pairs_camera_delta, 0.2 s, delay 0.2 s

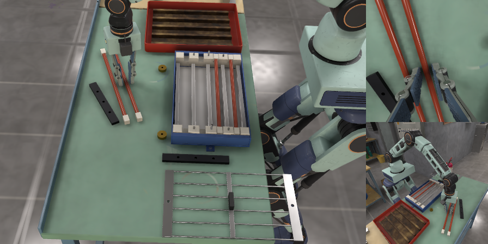R -179 -138 1342, -4 66 75, 95 -22 24, 22. Base. Camera 941, 4 -66 -75

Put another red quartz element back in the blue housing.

rotation rx=+0.0 ry=-0.1 rz=+0.1 grip=-22 | base forward=+0 left=+0 turn_left=+0.0
